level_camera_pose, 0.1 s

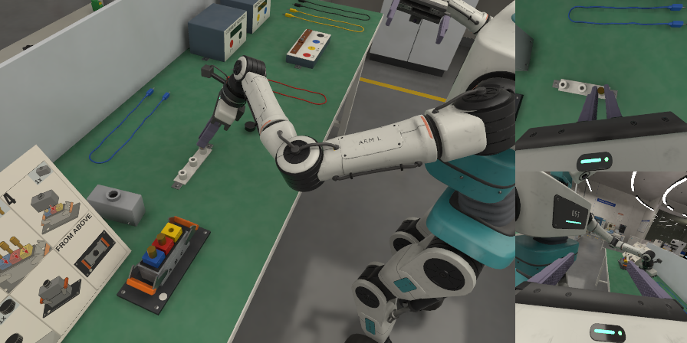R 439 445 985, -39 7 -92, -91 -14 38, 128. L -120 702 802, -47 88 4, 9 0 100, 16. Base. Camera 753, 3 71 70, 100 -4 0
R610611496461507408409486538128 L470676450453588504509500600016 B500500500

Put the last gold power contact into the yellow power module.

L470676450453588504509500600007
